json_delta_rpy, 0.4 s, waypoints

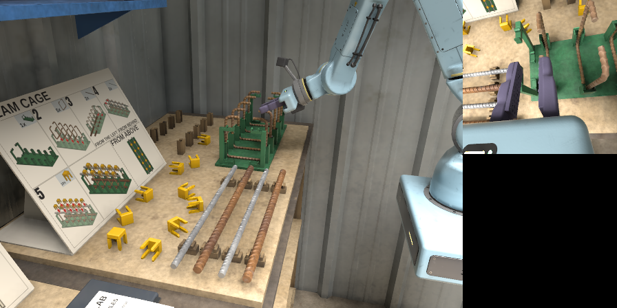R 544 -112 182, 89 4 -45, 3 -100 -1, 21. Base. Camera 376 880 468, 24 -89 -39, -97 -26 0

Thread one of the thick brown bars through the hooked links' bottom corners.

{"arm": {"position": {"x": 3.2, "y": 69.1, "z": -0.1}, "rotation": {"roll": -4.6, "pitch": 12.6, "yaw": 23.0}, "grip": 0.36}}
